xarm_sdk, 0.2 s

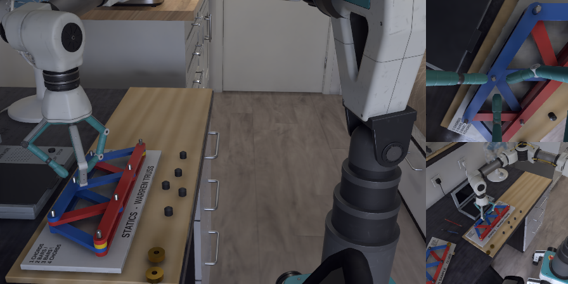R 610 -10 47, 0 0 -100, -97 23 0, 31, tips 0 -22 167, 19 11 167, -19 11 167. Base. Camera 495 778 513, -16 -88 -44, -98 19 0
arm.set_servo_cartesian([610.1, -10.4, 46.9, 179.9, 0.2, -103.5])
arm.set_gripper_position(153)
arm.move_thumb(0.0, -22.5, 167.1)
arm.move_index(18.8, 11.1, 167.2)
arm.move_middle(-19.1, 11.1, 166.8)
base.move(0.0, 0.0, 0.0)

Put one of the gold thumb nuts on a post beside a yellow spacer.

arm.set_servo_cartesian([610.2, -10.1, 76.7, 179.9, 0.2, -103.5])
arm.set_gripper_position(155)
arm.move_thumb(0.0, -23.1, 167.1)
arm.move_index(18.8, 11.2, 167.1)
arm.move_middle(-18.9, 11.2, 166.7)
